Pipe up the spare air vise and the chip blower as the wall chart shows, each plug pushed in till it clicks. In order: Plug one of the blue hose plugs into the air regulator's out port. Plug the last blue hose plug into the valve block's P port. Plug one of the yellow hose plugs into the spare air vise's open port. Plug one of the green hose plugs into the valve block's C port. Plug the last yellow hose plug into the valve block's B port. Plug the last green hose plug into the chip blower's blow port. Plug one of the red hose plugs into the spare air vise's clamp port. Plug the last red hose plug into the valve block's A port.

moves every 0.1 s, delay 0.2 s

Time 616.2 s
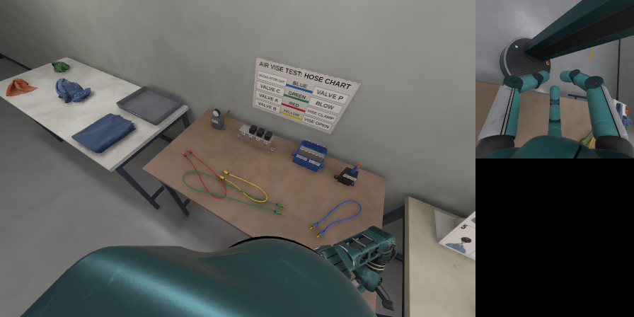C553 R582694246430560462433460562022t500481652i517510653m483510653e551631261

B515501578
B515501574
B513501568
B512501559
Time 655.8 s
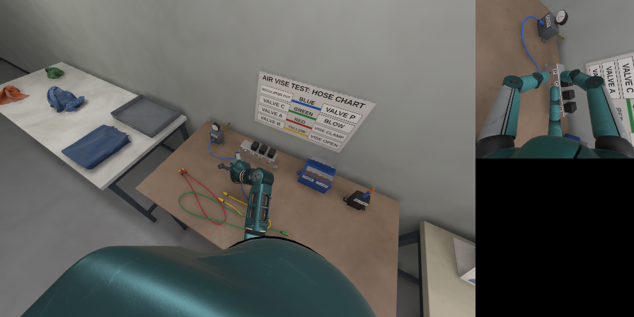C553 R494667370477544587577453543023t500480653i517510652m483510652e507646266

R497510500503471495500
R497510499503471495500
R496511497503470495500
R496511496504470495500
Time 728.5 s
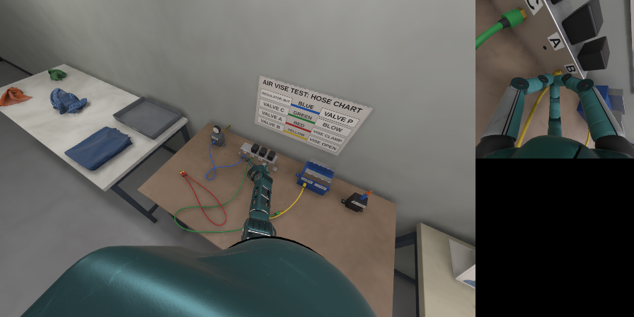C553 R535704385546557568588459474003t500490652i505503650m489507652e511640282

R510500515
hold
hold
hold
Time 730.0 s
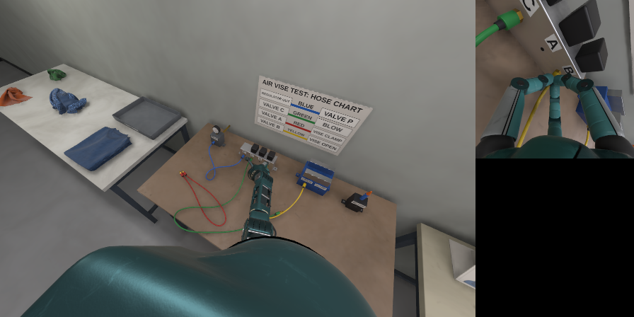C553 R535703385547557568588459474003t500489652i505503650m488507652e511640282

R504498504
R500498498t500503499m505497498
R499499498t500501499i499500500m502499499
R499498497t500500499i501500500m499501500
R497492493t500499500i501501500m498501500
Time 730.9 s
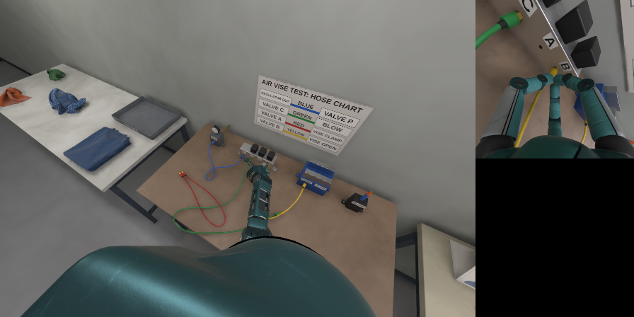C553 R533699379548556567586458473007t500487652i507504650m487507652e507645270

R494488440497515495500i505503501
R495494438497516495500
R496497438497517495500
R496501438496517496500
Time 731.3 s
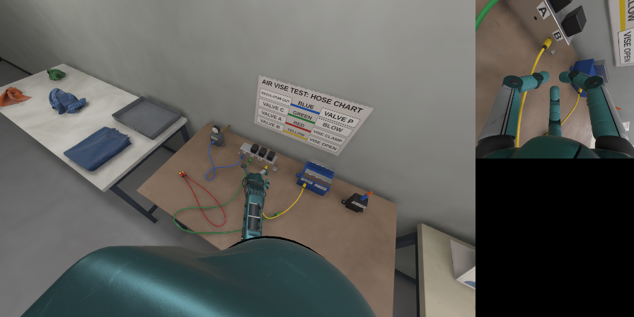C553 R530692356562555555578452460022t500481652i516509652m483510652e502650249

R496506440496517496500
R496514443496516496500
R496519448496514497500
R497519463497509498500
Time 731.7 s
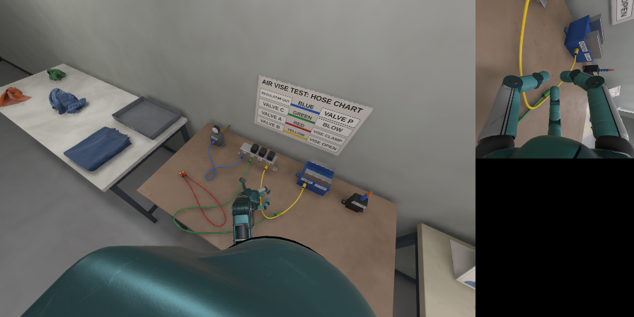C553 R528693330576554536564446446023t500481652i517510652m483510652e502650232

R498516478498505499500
R499510491499503500500
hold
hold
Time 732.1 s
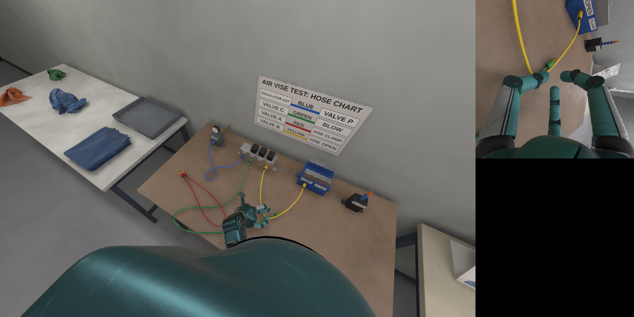C553 R527700316581553525556443440023t500481652i517510652m483510652e504649227

R500500500
hold
hold
R500499500e500503500
Re500507499
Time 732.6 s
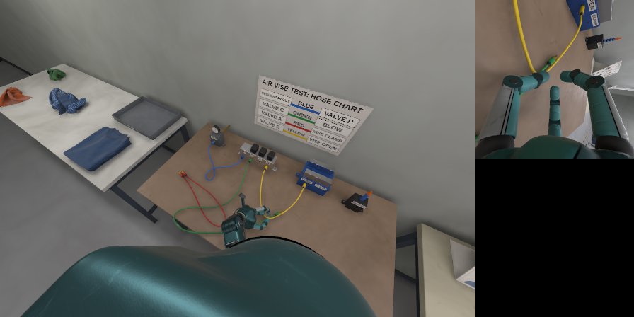C553 R527701315581554524556443440023t500481652i517510652m483510652e504649227

Re500510499
Re500512499
Re500514499
Re500516499
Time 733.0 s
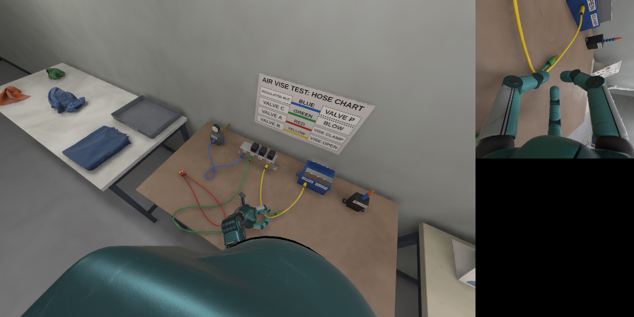C553 R527697315581554524556443440023t500481652i517510652m483510652e504649227

Re500518500
Re500520500
Re500521501
Re500521502
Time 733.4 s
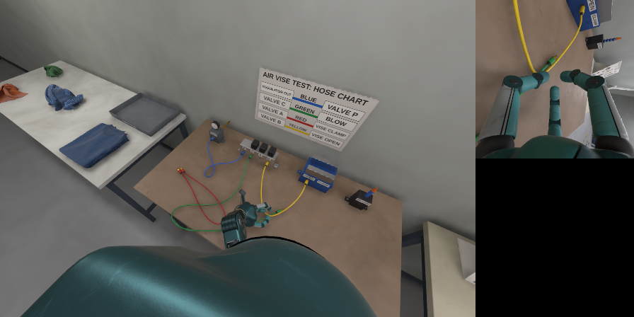C553 R527689315581554524556443440023t500481652i517510652m483510652e504649226

Re500521503
Re499522504
Re499523504
Re499523505
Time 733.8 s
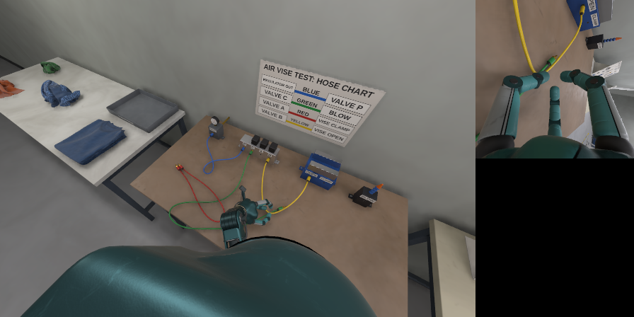C553 R527680315581554524556443440023t500481652i517510652m483510652e504649227

Re499523506
Re499523507
Re498522508
Re498520508
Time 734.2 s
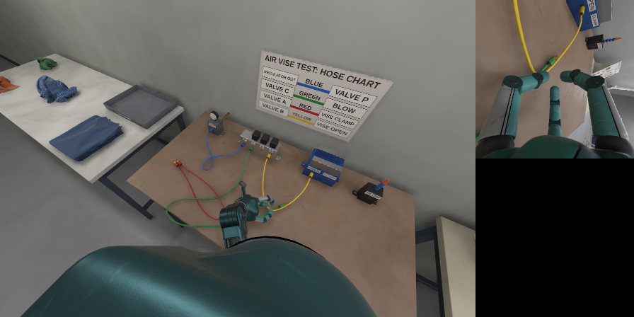C553 R527671315581554525556443440023t500481652i517510652m483510652e504649229

R500500500e499517507
Re499514506
R500501500e499511505
Re499508504
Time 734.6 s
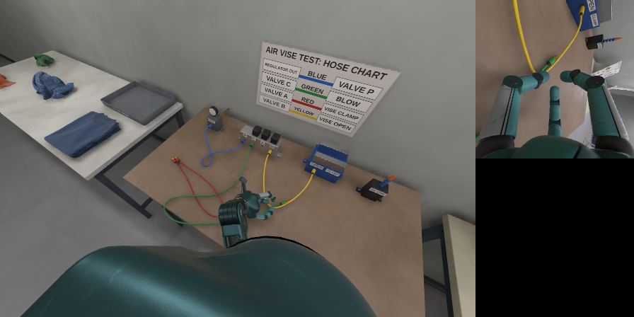C553 R527664315581554524556443440023t500481652i517510652m483510652e503650232

hold
hold
hold
hold
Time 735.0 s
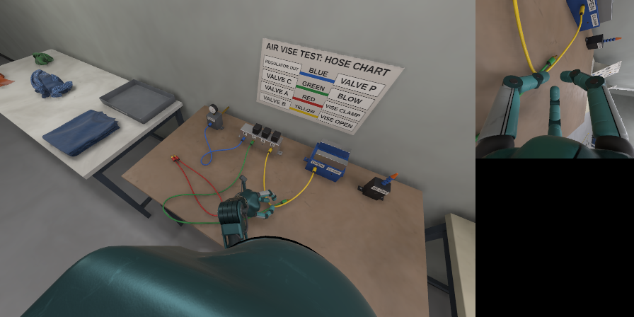C553 R527662315581554524556443440023t500481652i517510652m483510652e503650233

R499503499501501501500
R497506498503503502500
R495510496506505504500
R494512495507507505500
R494515494508508506500
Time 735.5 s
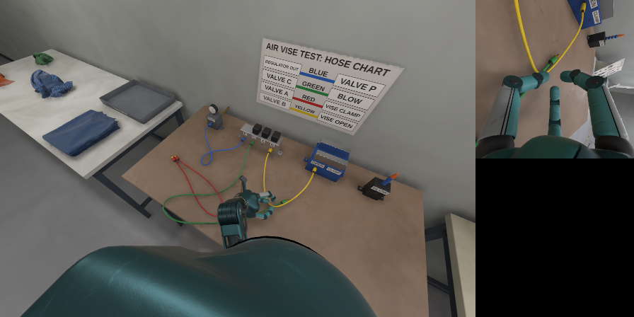C553 R526664315580555523555447435023t500481652i517510652m483510652e503650231

R494517495508507505500t500501500i499499500m502499500
R497519496505505504500t500502499i497498499m504498498
R499518498503502502500t500501500i499500500m502499500
R501514499t500504501i497498501m504498501
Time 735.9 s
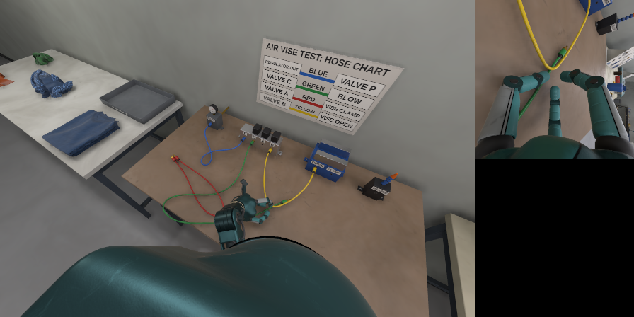C553 R524671313578558521551458425020t500482652i516509652m484509652e505649226

R501509500t500503501m502499501
R500505500t500503500i497498500m504498500
Rt500504501i495497500m504498500
Rt500500501i498499499m501499500
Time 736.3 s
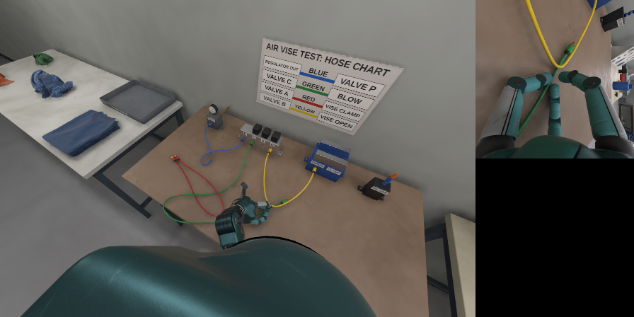C553 R524675313578558522551459424011t500487652i513508653m488507652e506649225

Rt500502499i494497497m504497498
Rt500503498i494496497m505497497
Rt500503499
hold
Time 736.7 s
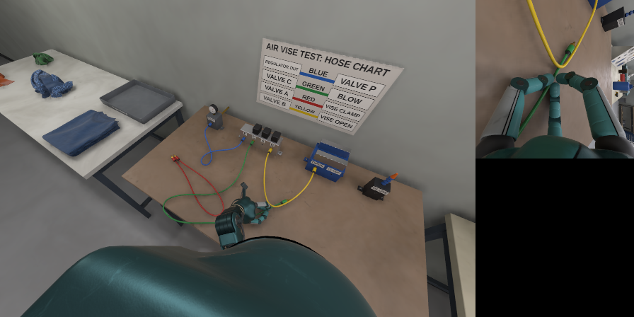C553 R524675313578558522551459425004t500490651i508505650m491505651e506649225

R500499498500501500500
R499497496500503500500
R495496491500508500500
R492497485500513500500t500502499i501500500m503498499
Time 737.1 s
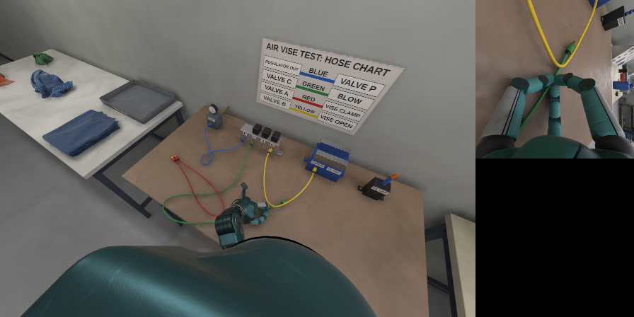C553 R524675312579558521550459424002t500490652i506504650m491505652e506649225

R491499481500515500500
R493500479500516500500
R498500479500517500500i499500500
R504500479499517500500
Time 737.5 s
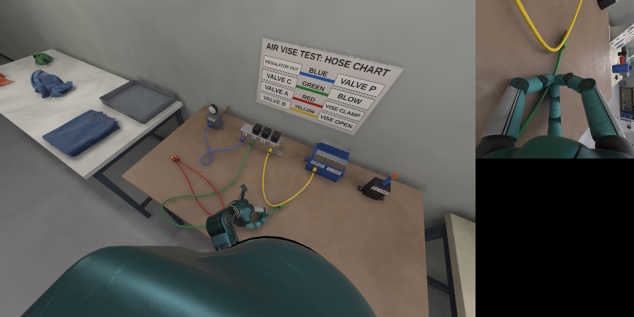C553 R521674304581558505534460415003t500489652i507504650m491505652e507649228

R512500481499516500500
R519500483500515500500
R525500489500513500500
R527500495500510500500
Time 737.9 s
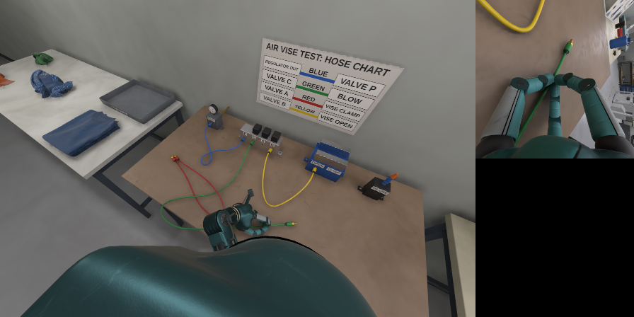C553 R525674295580559486514459410003t500489652i507504651m491505652e506649229

R527500502500507500500
R527500507500505500500
R526499511500503499500
R523500511500502499500
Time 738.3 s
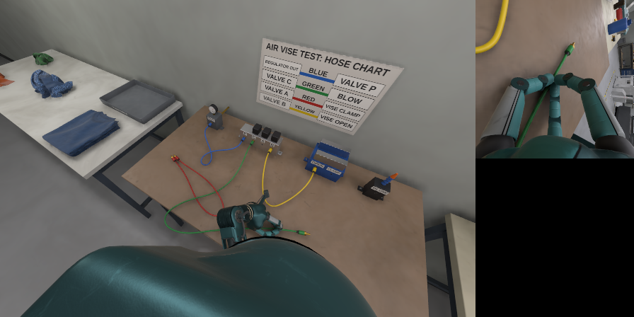C553 R536674295577559476503459409003t500489652i507504651m491505652e503649230

R517500509
R510500506
R505500503500500500500
hold
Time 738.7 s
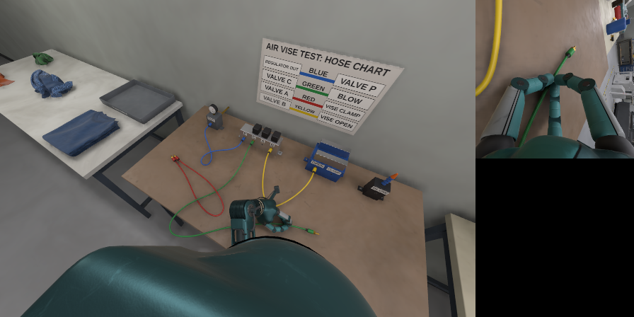C553 R544674298577558474500459409003t500489652i507504651m491505652e501650233

hold
hold
hold
hold
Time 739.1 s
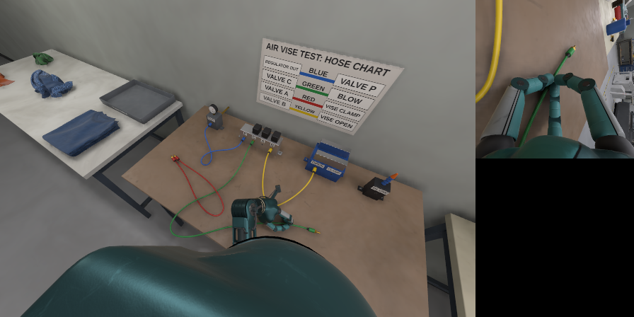C553 R544674299577558474500459409003t500489652i507504651m491505652e501650234

hold
hold
hold
hold
